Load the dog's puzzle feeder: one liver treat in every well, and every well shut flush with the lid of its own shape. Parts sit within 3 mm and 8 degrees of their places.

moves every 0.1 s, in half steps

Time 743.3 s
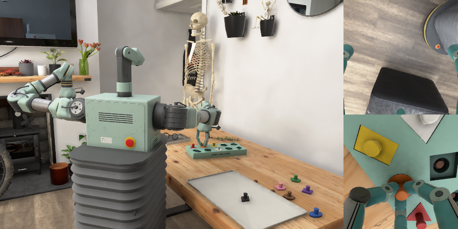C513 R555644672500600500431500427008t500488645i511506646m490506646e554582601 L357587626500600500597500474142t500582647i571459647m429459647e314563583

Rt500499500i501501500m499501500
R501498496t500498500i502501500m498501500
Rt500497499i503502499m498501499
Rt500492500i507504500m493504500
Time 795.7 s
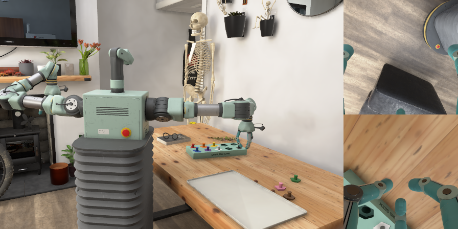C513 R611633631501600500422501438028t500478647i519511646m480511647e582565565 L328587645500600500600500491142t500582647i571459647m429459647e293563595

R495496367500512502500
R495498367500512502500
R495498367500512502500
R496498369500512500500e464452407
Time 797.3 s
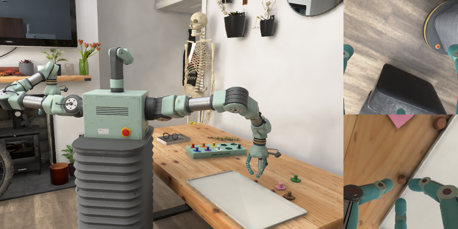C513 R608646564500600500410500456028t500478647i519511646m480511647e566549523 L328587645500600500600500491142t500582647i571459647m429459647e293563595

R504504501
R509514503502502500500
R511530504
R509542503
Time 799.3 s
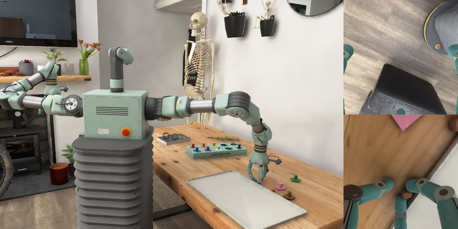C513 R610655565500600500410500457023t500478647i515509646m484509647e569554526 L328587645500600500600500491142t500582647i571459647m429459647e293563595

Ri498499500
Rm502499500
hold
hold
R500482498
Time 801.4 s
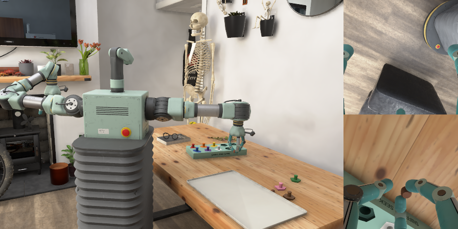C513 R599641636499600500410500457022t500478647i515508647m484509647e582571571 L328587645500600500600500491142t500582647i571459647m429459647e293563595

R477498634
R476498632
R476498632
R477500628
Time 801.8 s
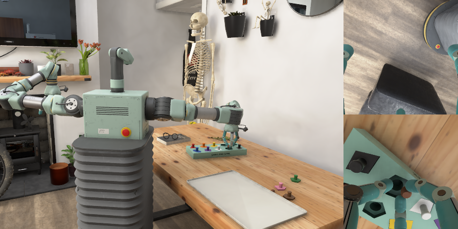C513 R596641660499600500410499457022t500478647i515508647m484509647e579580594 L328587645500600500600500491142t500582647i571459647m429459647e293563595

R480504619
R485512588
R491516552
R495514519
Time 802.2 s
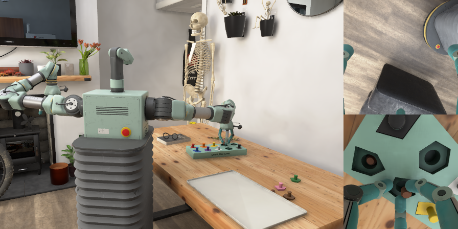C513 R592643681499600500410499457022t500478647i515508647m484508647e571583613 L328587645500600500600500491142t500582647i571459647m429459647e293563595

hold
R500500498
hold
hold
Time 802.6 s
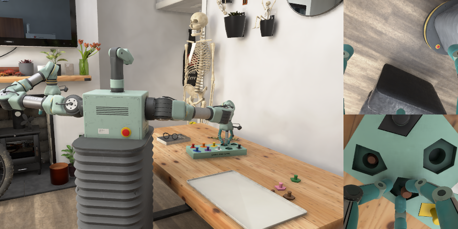C513 R592644681500600500410500457022t500478647i515508647m484508647e570583614 L328587645500600500600500491142t500582647i571459647m429459647e293563595

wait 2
Ri499500500m501500500
Ri499500500m501500500
Rt500498500i501501500m499501500
Rt500497500i503502500m497502500
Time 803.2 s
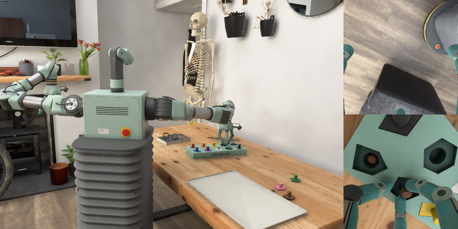C513 R592644681500600500410500457023t500478647i515509648m484509648e570583614 L328587645500600500600500491142t500582647i571459647m429459647e293563595

Rt500495500i504502500m496502500
Rt500493500i509505500m491505500
Rt500496500i507504499m493504499
Rt500499500
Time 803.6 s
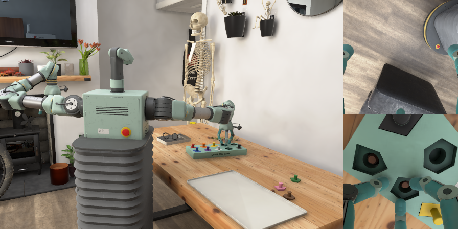C513 R592644681500600500410500457038t500471647i522513647m477513647e570583614 L328587645500600500600500491142t500582647i571459647m429459647e293563595

R499496496t500505500i495498499m505497499
R500488490i495498500m505498500
R504480477t500505500m505498500
R511478445t500501500i499499500m501500500
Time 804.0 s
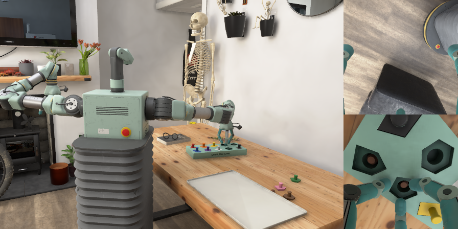C513 R592643680500600500410500456030t500476647i519511647m480511647e571583612 L328587645500600500600500491142t500582647i571459647m429459647e293563595

R519484409t500508497i491495496m509495496
R524490382500502500500t500503500i499499500m502499500
R526492370500504500500t500506498i493496497m507496497
R525494366t500499502i503501502m497501502
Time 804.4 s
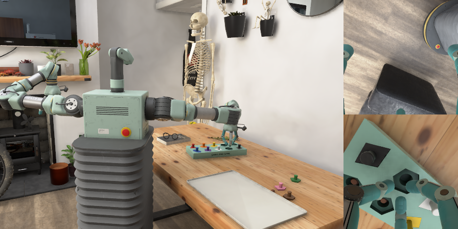C513 R596641662501600500410501457020t500481646i515509645m485509645e579580593 L328587645500600500600500491142t500582647i571459647m429459647e293563595

R525496366498504500500t500499501
R526496368498504502500i504502502
R526496368
R526496368500504502500
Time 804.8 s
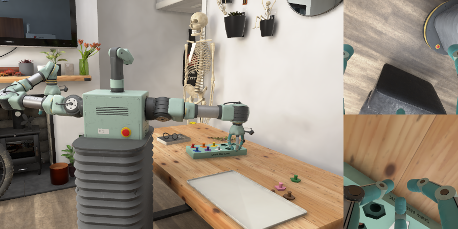C513 R601641639500600500409500460024t500480647i517510647m483510647e582571572 L328587645500600500600500491142t500582647i571459647m429459647e293563595

R525496366500504500500e494434397
R525496366500506500500e488438405
R525498366
R525498366500504500500
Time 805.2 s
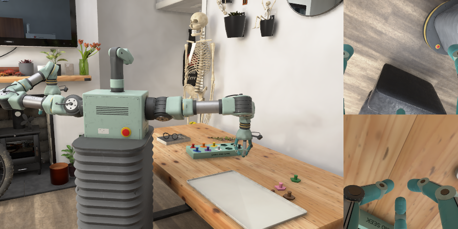C513 R605641618500600500408500462024t500480647i518510647m482510647e580559553 L328587645500600500600500491142t500582647i571459647m429459647e293563595

R525498366500504500500
R526496368500504500500
R528498367500504500500
R528498367500504500500e467476429
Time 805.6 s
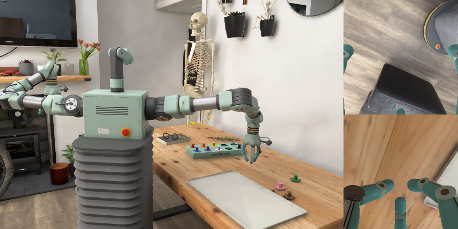C513 R610641592500600500407500464024t500480647i518510647m482510647e575550539 L328587645500600500600500491142t500582647i571459647m429459647e293563595

R527498365500504500500e465484429
R525498366500504500500e466488435
R525498366e467492441
R526498368498504500500
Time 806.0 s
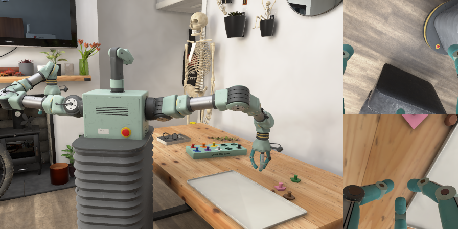C513 R614641568500600500406500466024t500480647i518510647m482510647e569548527 L328587645500600500600500491142t500582647i571459647m429459647e293563595

R526502370500504500500
R524508372500504500500
R522516382
R517522412
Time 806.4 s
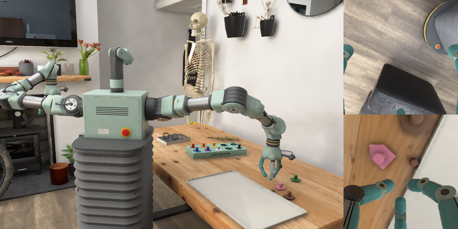C513 R619642546500600501405500468024t500480647i518510647m482510647e564549519 L328587645500600500600500491142t500582647i571459647m429459647e293563595

R510522443e495526483
R506516475
hold
R500500498
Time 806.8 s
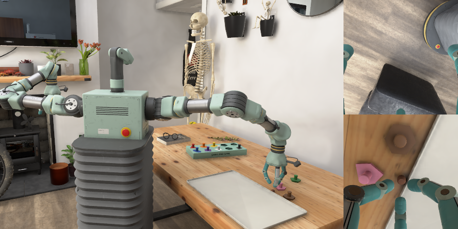C513 R620646539500600500405500468024t500480647i518510647m482510647e563552517 L328587644500600500600500491142t500582647i571459647m429459647e293563595

hold
R498498498500502500500
hold
hold
R507504503
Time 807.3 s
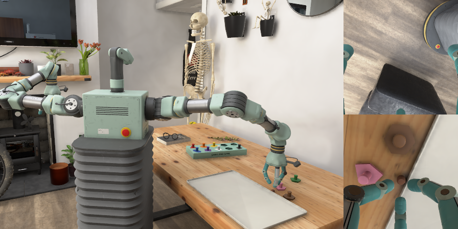C513 R620646539500600500405500469024t500480647i518510647m482510647e563552517 L328587645500600500600500491142t500582647i571459647m429459647e293563595

R511512504
R513530506
R511542502
R507542503
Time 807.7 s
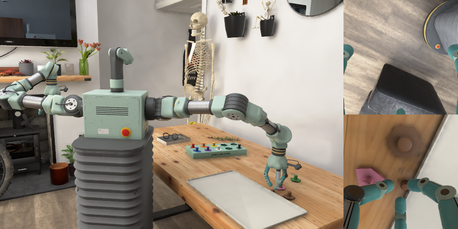C513 R622650540500600500405500469024t500480647i518510647m482510647e565556519 L328587645500600500600500491142t500582647i571459647m429459647e293563595

R502530500
R500516498
hold
hold
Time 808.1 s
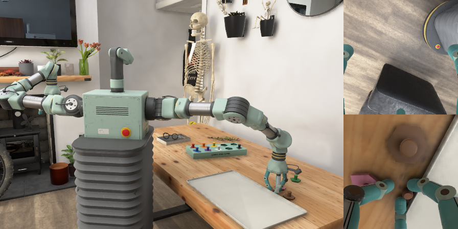C513 R623655540500600500405500469024t500480647i517510647m482510647e567558520 L328587645500600500600500491142t500582647i571459647m429459647e293563595

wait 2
Rm502499500
Ri498500500
hold
Rm502499500
hold
Rm502499500
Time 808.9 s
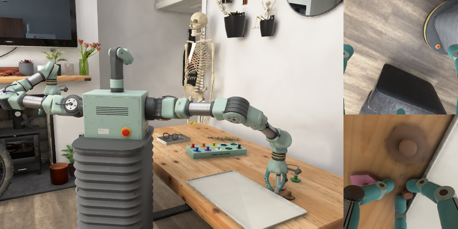C513 R623655540500600500405500469021t500480647i516509647m485508647e566558520 L328587645500600500600500491142t500582647i571459647m429459647e293563595

Ri499500500
Rm502499500
hold
Ri498500500m502500500
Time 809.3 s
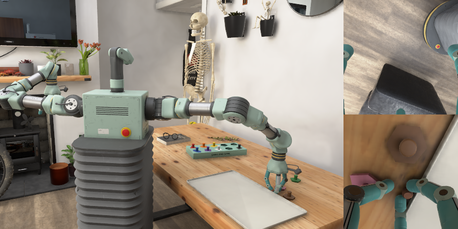C513 R623655540500600500405500469021t500480647i516509647m485508647e566558520 L328587645500600500600500491142t500582647i571459647m429459647e293563595

Rm503500500
hold
hold
R500484500
R500464500
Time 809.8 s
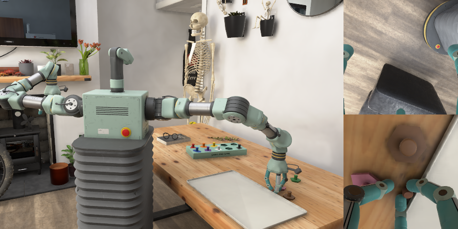C513 R623654540500600500405500469020t500480647i516509647m486508648e566558520 L328587645500600500600500491142t500582647i571459647m429459647e293563595

R498432500
R497404505
R495384517e479430496
R490382536e482432503
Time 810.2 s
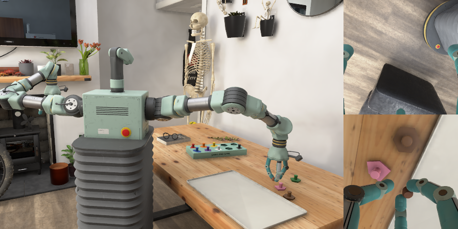C513 R622637542500600500405500469020t500480647i516509647m486508648e564549519 L328587644500600500600500491142t500582647i571459647m429459647e293563595

R484412570e495448515
R477450599e509468529
R474482622e521484541
R472496629e529496548
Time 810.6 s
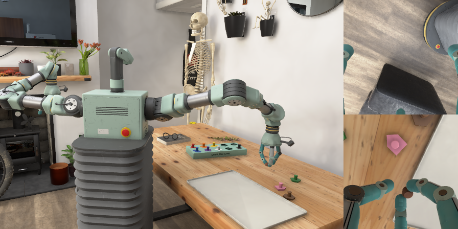C513 R619628559500600500405500469020t500480647i516509647m486508648e564541523 L328587645500600500600500491142t500582647i571459647m429459647e293563595

R472500631e532502553
R469500627e532506555
R469498627e533510559
R469498627e536518565
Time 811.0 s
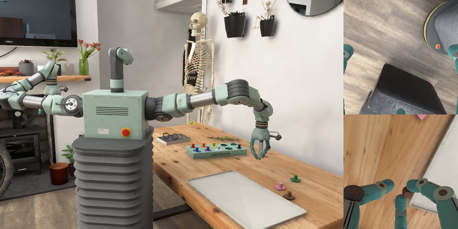C513 R614629582500600500405500469020t500480647i516509647m486508648e570542533 L328587645500600500600500491142t500582647i571459647m429459647e293563595

R472498629e536526569
R472498629
R472498629
R471498627
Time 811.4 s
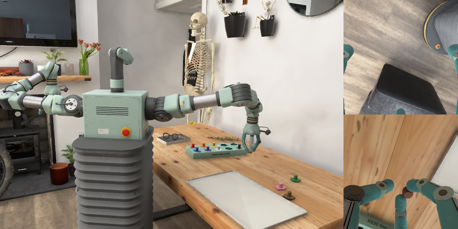C513 R610629603500600500405500469020t500480647i516509647m486508648e576546545 L328587645500600500600500491142t500582647i571459647m429459647e293563595

R471498627
R471498627
R469498627
R469498627
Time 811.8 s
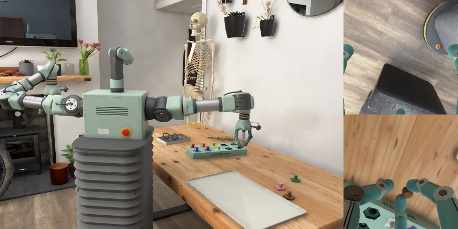C513 R605629626500600500405500469020t500480647i516509647m486508648e581557561 L328587645500600500600500491142t500582647i571459647m429459647e293563595

R471498627
R471500627e495624625
R471508627e483600635
R471520623
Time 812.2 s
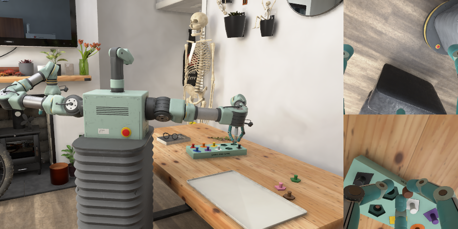C513 R600630651499600500405499469020t500480647i516509647m486508648e581578581 L328587645500600500600500491142t500582647i571459647m429459647e293563595

R477548599
R482570570
R492572536e483534542
R496556513e491522518
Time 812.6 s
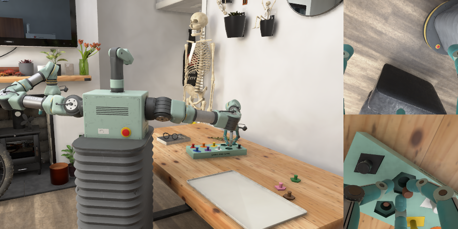C513 R597641664500600500405500469020t500480647i516509647m486508648e577587596 L328587645500600500600500491142t500582647i571459647m429459647e293563595

R500530500
hold
hold
hold
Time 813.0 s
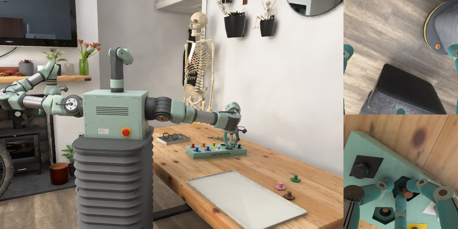C513 R597644664500600500405500469020t500480647i516509647m486508648e577588596 L328587645500600500600500491142t500582647i571459647m429459647e293563595

hold
Ri499500500m501500500
Rt500499500i501500500m499500500
Rt500497500i502501500m498501500
Rt500496500i503502500m497502500
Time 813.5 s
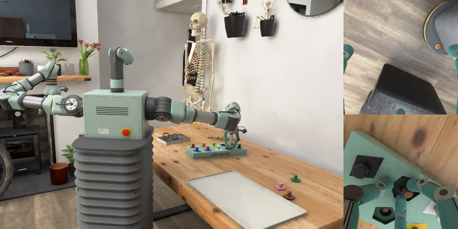C513 R597644664500600500405500469022t500479647i517510647m485508648e577588596 L328587645500600500600500491142t500582647i571459647m429459647e293563595

Rt500495500i504503500m496503500
Rt500493500i507504499m490506499
Rt500496500
Rm494503499
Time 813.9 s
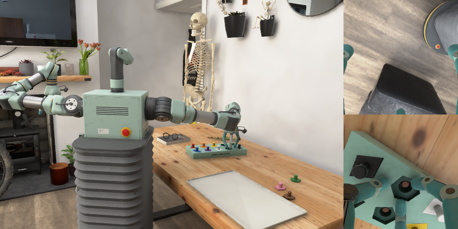C513 R597644664500600500405500469039t500472647i523514647m477514647e577588596 L328587645500600500600500491142t500582647i571459647m429459647e293563595

hold
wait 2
R501488492t500502499i499499499m502499499
R503478481t500509497i490494496m511494495
R513474449t500503500i498499500m503498500
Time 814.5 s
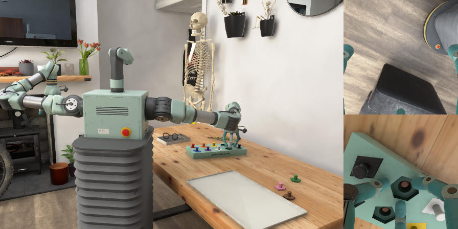C513 R597643663500600500405500469035t500474646i522513645m478512646e577587595 L328587645500600500600500491142t500582647i571459647m429459647e293563595

R522478415t500506498i492496497m508495497
R531486387t500515494i482490491m519489491
R533490375t500502499i497498499m503498499
R533494373t500507498i492495497m508496497
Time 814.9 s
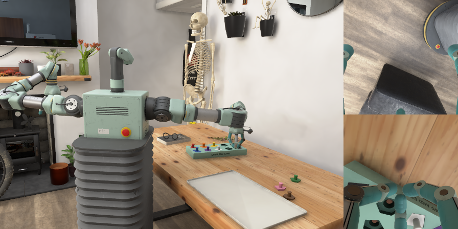C513 R601640649500600500405501469008t500485642i510506641m491505641e582579578 L328587645500600500600500491142t500582647i571459647m429459647e293563595

R533494373t500490505i512507507m487508507
R531494373m489506505
R533494373m489506504e486386429
R532496371e483414436
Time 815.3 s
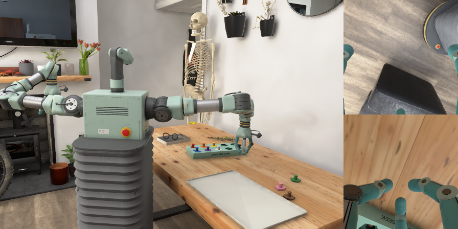C513 R607640623501600500405501469029t500477647i519511646m481511646e581556563 L328587645500600500600500491142t500582647i571459647m429459647e293563595

R533496373
R534498370
R534496370
R534498370
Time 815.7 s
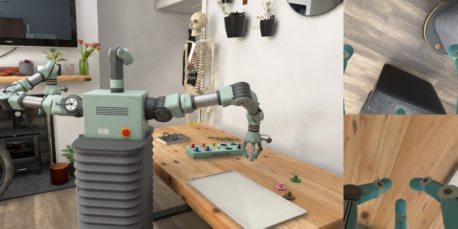C513 R613640601500600500405500469032t500476647i521512647m479512646e577545552 L328587645500600500600500491142t500582647i571459647m429459647e293563595

R533496373
R533498373
R533496373498500500500
R535498372e483500450
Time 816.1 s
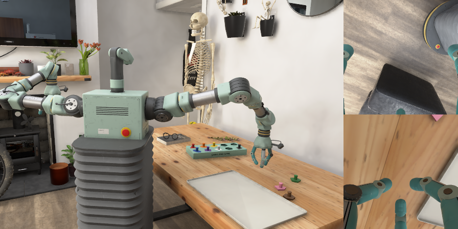C513 R619640578500600500405500469032t500476647i521512647m479512646e574541543 L328587645500600500600500491142t500582647i571459647m429459647e293563595

R535498372
R533498373
R532498371
R532498371
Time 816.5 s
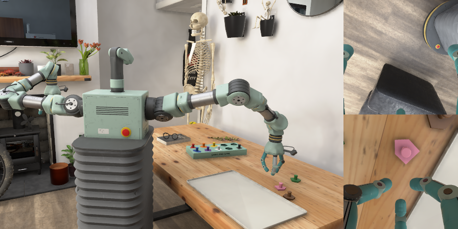C513 R625640559500600500405500469032t500476647i521512647m479512646e571543534 L328587645500600500600500491142t500582647i571459647m429459647e293563595

R533498373
R531500377
R531504387
R523506413
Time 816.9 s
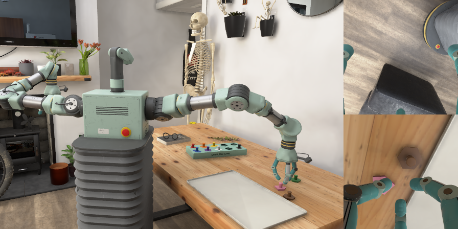C513 R631640534500600500405500469032t500476647i521512647m479512646e570548529 L328587645500600500600500491142t500582647i571459647m429459647e293563595

R516508442
R507506468
hold
hold
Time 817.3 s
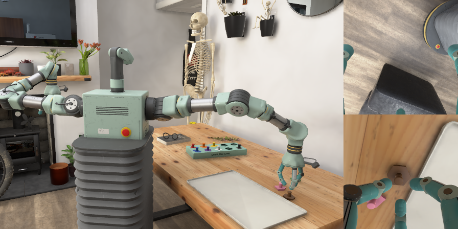C513 R633642526500600500405500469032t500476647i521512647m479512646e570552528 L328587644500600500600500491142t500582647i571459647m429459647e293563595

hold
hold
hold
R500506502
R501518504
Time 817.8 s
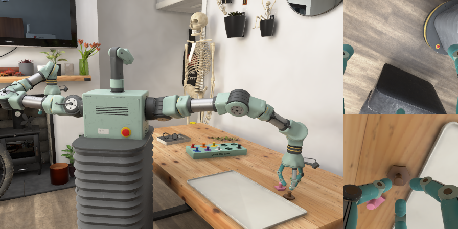C513 R633643526500600500405500469032t500476647i521512647m479512646e570552528 L328587645500600500600500491142t500582647i571459647m429459647e293563595

R501536506
R503548504e506542501
R502546502e507540503
R500534500
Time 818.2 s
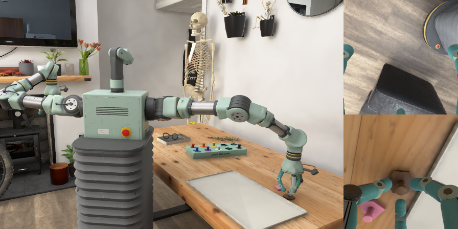C513 R634651527500600500405500469032t500476647i521512647m479512646e571559528 L328587644500600500600500491142t500582647i571459647m429459647e293563595

R498516498
R498506498
R498500498
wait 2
R500496498500502500500t500506500i495497500m504498500
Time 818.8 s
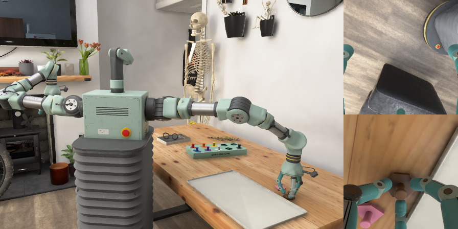C513 R634652527500600500405500469032t500476647i521512647m479512646e572560529 L328587645500600500600500491142t500582647i571459647m429459647e293563595

R500496498500504500500
Rt500506500i495497500
Rt500506499i495497499m504498500
Rt500506500i495497500m504498500
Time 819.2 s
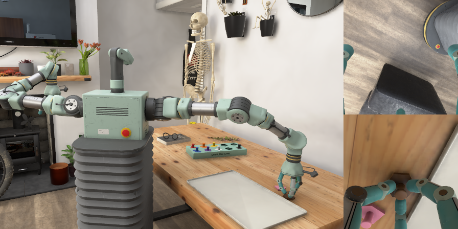C513 R634652527500600500404500471020t500484647i515509647m483510646e572560529 L328587645500600500600500491142t500582647i571459647m429459647e293563595

R498496498t500505500i495497500m504498500
R498482500500498500500t500505500i496497500m504498500
R496464503500496500500t500503500m504497500
R493436519t500511494i486492491m513492492
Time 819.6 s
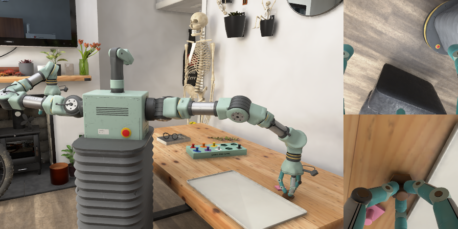C513 R634650527500600499405500470012t500488647i512507648m486508647e572558529 L328587645500600500600500491142t500582647i571459647m429459647e293563595

R485418543502500500500t500521486i473485479m526485480
R475418575502504500500t500529479i465480467m534480469
R467434601502506500500t500527481i466481469m533481471
R462456620500506500500e494438525
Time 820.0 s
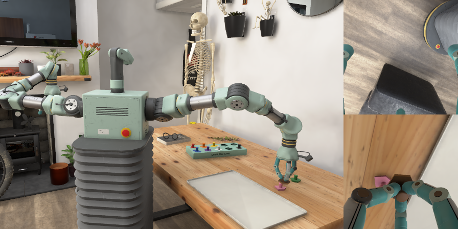C513 R630637539500600500404500471007t500491645i510505646m488507646e569544530 L328587644500600500600500491142t500582647i571459647m429459647e293563595

R461474628500506500500i467482470e501456530
R460486631500506500500
R462494630502506502500
R459496629502506502500
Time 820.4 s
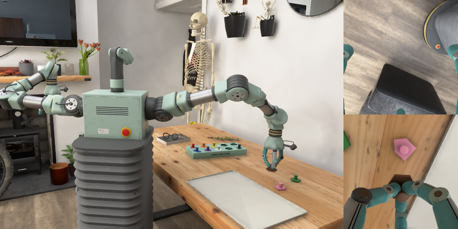C513 R624634559500600499403500474007t500491645i510505646m488507646e570537536 L328587645500600500600500491142t500582647i571459647m429459647e293563595

R460498631502506500500
R459498629500506500500
R460498631500508500500
R459496629502508500500e521516553
